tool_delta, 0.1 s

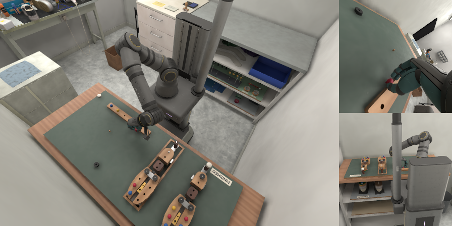R -125 730 400, 3 99 10, -95 -1 32, 17, tips 13 26 104, 18 54 105, 4 56 105. Base. Camera 773, 5 82 57, 100 -7 0

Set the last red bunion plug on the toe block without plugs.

R501499502500499497501t500500500i500500500m500499500 B500500500
